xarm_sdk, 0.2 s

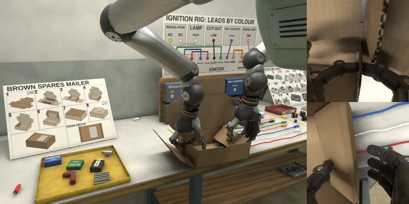R 397 -136 62, 16 3 -99, -12 -99 -5, 55, tips 0 -50 145, 23 23 146, 0 23 146, -23 23 146. L 462 86 34, 25 -2 -97, 9 100 0, 0, tips 0 11 127, 23 -80 145, 0 -5 129, -23 -85 143. Base. Camera -200 496 416, 89 -38 -25, -39 -92 -1
right.set_servo_cartesian([397.3, -136.5, 62.2, -177.2, -9.0, -7.2])
right.set_gripper_position(373)
right.move_thumb(0.0, -49.6, 144.8)
right.move_index(23.0, 23.4, 145.8)
right.move_middle(0.0, 23.5, 145.8)
right.move_ring(-23.0, 23.2, 145.8)
left.set_servo_cartesian([462.4, 85.9, 33.5, -179.9, 14.8, 175.0])
left.set_gripper_position(0)
left.move_thumb(0.0, 11.2, 127.2)
left.move_index(23.0, -79.6, 144.8)
left.move_middle(0.0, -4.5, 128.8)
left.move_ring(-23.0, -84.7, 142.7)
base.move(0.0, 0.0, 0.0)

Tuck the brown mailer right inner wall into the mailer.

right.set_servo_cartesian([395.3, -131.5, 59.5, -177.3, -8.9, -5.8])
right.set_gripper_position(301)
right.move_thumb(0.0, -41.0, 144.9)
right.move_index(23.0, 20.9, 146.4)
right.move_middle(0.0, 20.9, 146.4)
right.move_ring(-23.0, 21.0, 146.4)
left.set_servo_cartesian([461.3, 86.3, 27.0, -180.1, 14.5, 174.8])
left.move_thumb(0.0, -3.1, 118.7)
left.move_index(23.0, -79.2, 144.9)
left.move_middle(0.0, 18.3, 111.8)
left.move_ring(-23.0, -89.6, 139.7)
base.move(0.2, 0.2, 0.0)
